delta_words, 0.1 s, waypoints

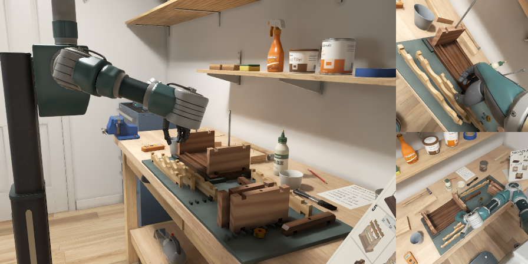R -89 294 1237, 6 100 -7, 72 1 70, 32, tips 15 23 124, 21 70 125, 4 71 126, -13 72 121, -28 73 109. Base. Camera 448, 0 21 98, 100 -1 0

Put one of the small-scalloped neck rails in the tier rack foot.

R right 43 down 32 near 40 tipaway 4 cw 11 tipleft 2 open 1t500500500i500500500m500499500r500500500l500500500 B500499500
